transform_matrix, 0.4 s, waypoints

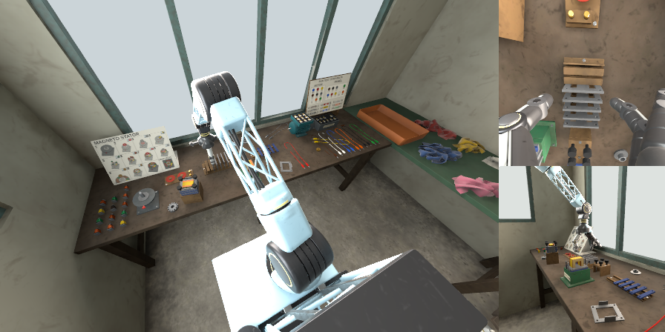R 834 83 121, -1 -1 -100, 100 -6 -1, 104, tips 0 -65 176, 30 124 157, 0 62 178, -30 124 157. Camera 11 171 925, 59 -27 -76, -42 -91 0
matrix: 0.056 0.998 -0.012 0.834 0.998 -0.056 -0.006 0.083 -0.007 -0.011 -1.000 0.121; gripper: 0.104; thumb: 0.000 -0.065 0.176; index: 0.030 0.124 0.157; middle: 0.000 0.062 0.178; ring: -0.030 0.124 0.157

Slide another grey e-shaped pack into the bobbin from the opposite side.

matrix: 0.056 0.998 -0.004 0.836 0.998 -0.056 -0.003 0.084 -0.003 -0.004 -1.000 0.074; gripper: 0.103; thumb: 0.000 -0.064 0.176; index: 0.030 0.125 0.157; middle: 0.000 0.063 0.178; ring: -0.030 0.126 0.157
